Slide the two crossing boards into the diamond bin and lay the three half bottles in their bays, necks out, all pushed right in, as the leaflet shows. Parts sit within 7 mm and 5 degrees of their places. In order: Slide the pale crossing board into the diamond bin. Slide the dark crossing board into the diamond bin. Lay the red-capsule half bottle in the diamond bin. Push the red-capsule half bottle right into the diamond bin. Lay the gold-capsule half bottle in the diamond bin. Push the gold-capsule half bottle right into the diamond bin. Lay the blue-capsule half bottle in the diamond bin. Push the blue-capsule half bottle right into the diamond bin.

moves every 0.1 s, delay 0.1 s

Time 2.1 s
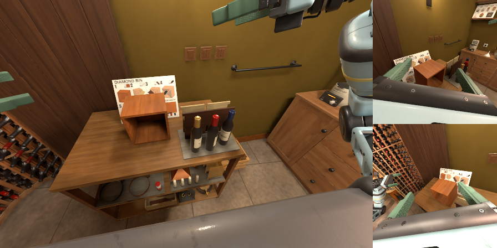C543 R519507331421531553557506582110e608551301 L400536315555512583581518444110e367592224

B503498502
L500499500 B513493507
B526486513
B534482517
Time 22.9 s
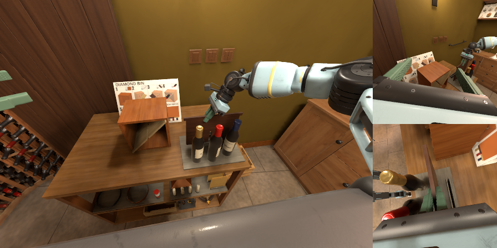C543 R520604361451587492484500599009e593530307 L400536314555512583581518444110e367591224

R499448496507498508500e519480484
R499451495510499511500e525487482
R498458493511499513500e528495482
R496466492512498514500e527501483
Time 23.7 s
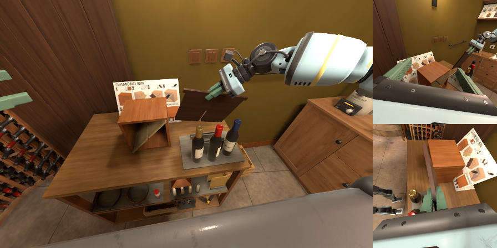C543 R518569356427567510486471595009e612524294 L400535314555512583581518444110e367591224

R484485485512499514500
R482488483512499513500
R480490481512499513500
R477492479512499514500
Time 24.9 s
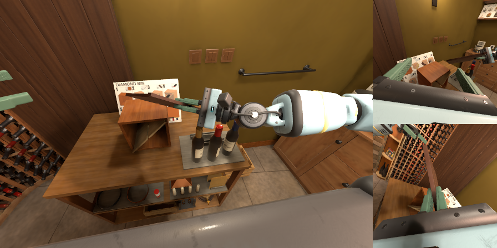C542 R488557327405498531522424561009e614542296 L400536315555512583581518444110e367591224

R470504459512505513500e459525526
R471510459510506511500e452533526
R473514459508507510500e447541522
R475518461506508509500e443548515
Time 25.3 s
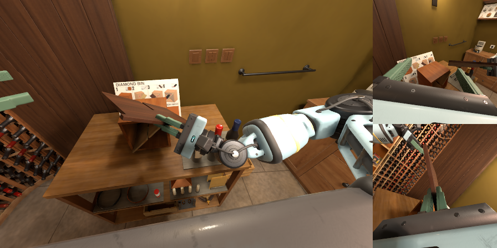C542 R477560312409478536538421548009e597553307 L400536315555512583581518444110e367591224

R476524464505509508500e441554506
R477533472503511507500e444558496
R478539481500512505500e449556486
R479544490499513504500e457551480
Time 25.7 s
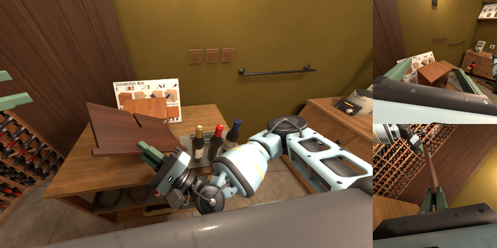C543 R465571294420463547555423533009e573575310 L400536314555512583581518444110e367591224

R480548498498513503500e463545477
R482550504497513502500e469539475
R483550509497512501500e473533474
R484549513498512501500e474529474
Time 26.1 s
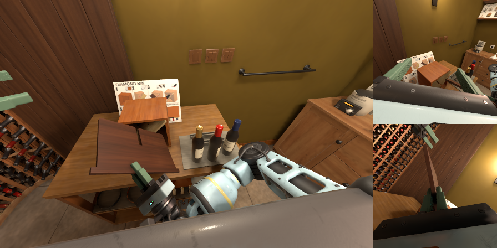C542 R457591292433462563564427524009e556596300 L400536315555512583581518444110e367591224

R484549516497512501500e474525474
R486545517497511501500e476521475
R490536515498509500500e480515478
R494525510499506500500e486510485
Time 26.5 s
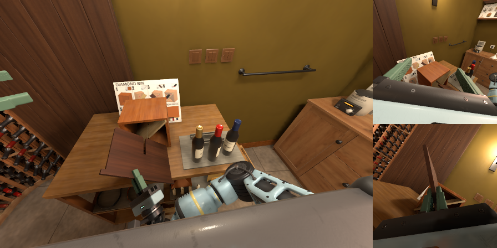C543 R450610297445463575569429516009e545607288 L400536315555512583581518444110e367591224

R497511505
R499503502500501499500
hold
hold
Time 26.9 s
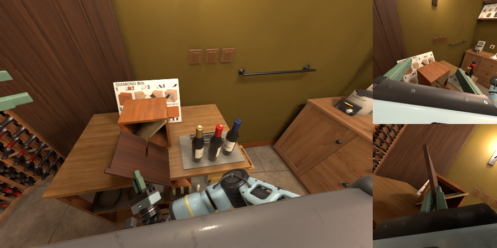C542 R448619301451465580570430512009e542610284 L400536315555512583581518444110e367591224

hold
R499499506502500500500
R498499512
R498499515
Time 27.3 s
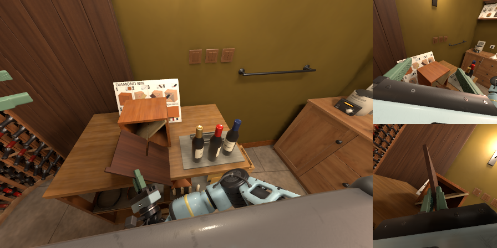C542 R448619303451465579570429512009e542610285 L400536315555512583581518444110e367591224

R498499515501501499500
R498499515
R497499515
R497499519
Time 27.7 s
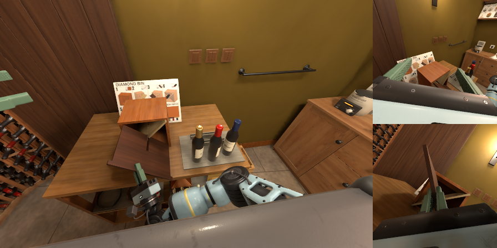C542 R447619309451465580569429511009e542608286 L400536315555512583581518444110e367591224

R496499526
R495498534501501499500
R494499539e493488509
R494499541e491487509
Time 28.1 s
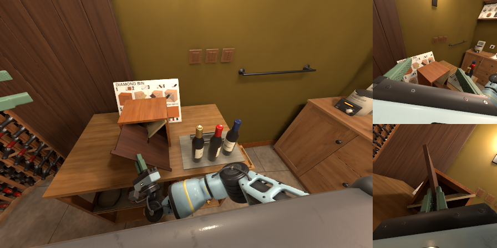C542 R445619319451465580569429511009e541606289 L400536315555512583581518444110e367591224

R494499542
R494498542
R494498541
R495498536
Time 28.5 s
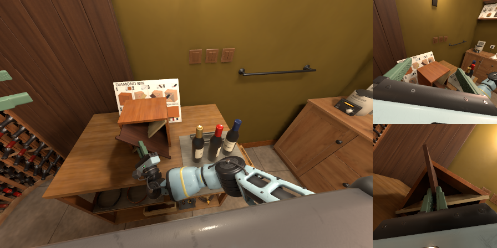C542 R442619337451465580569428512009e537601291 L400536314555512583581518444110e367591224

R496498531
R497498524
R498498519
R499498514
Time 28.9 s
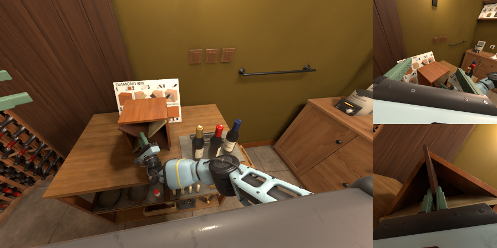C543 R439619352451465580569428511009e531598291 L400536314555512583581518444110e367591224

R500498511
R500498507
hold
hold
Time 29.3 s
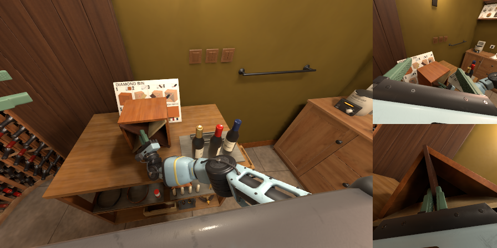C542 R439619355451465580569428511009e528597290 L400536314555512583581518444110e367591224

R501498502
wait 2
R501499502500501500540
R501499502500501500540
R501499502501501500540
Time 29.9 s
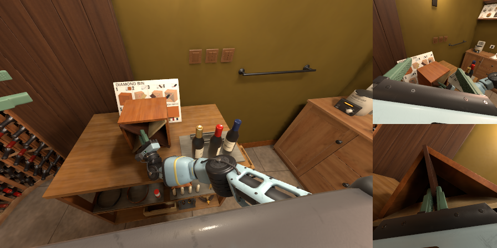C542 R439619356451465580569428511017e528597290 L400535315555512583581518444110e367591224

R500501499500500500536
R500501498500500500500
hold
hold
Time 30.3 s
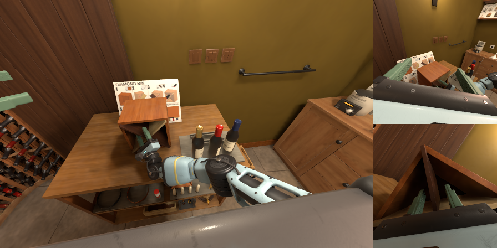C542 R439619356451465580569428511049e528597290 L400536315555512583581518444110e367591224

hold
hold
hold
R501500491
R503500475
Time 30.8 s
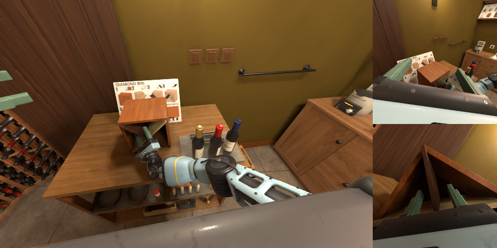C542 R439619356451465580569428511060e528597290 L400536315555512583581518444110e367591224

R507499461e522506506
R511497453499500501500
R516493451497499504500
R523487454493498509500
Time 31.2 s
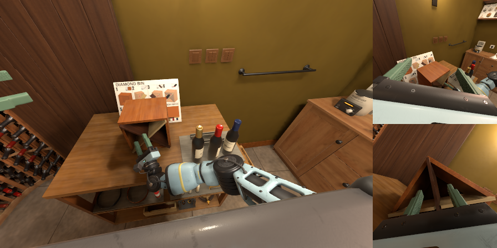C542 R441619344451465580569428511060e536600292 L400536315555512583581518444110e367591224

R531479464489498514500
R538473476485497519500e539502506
R541470489482497522500e541498507
R541468501481497524500e540496506
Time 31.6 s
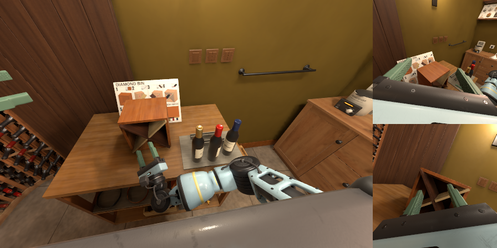C542 R455611325454471584580446525060e552603294 L400536315555512583581518444110e367591224

R539468509482497524500
R538468514482498524500
R536470517481499524500
R535471519481499524500
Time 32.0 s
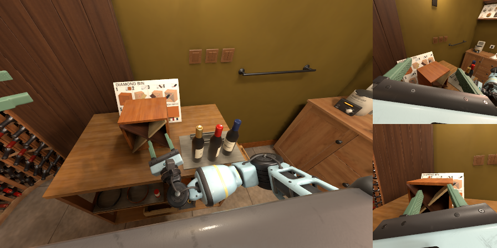C542 R472597328459481589591485538060e569601296 L400536315555512583581518444110e367591224

R535471520482499524500e531490501
R534473520482500524500e529488501
R533475520481501523500
R533477519481502523500
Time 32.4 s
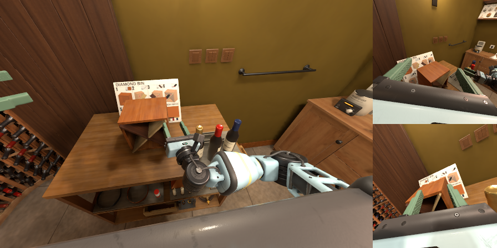C542 R486585336463494593588529537060e582597296 L400536315555512583581518444110e367591224

R532482518481502523500
R531485517481503522500
R531488516480504522500
R530492514480505522500
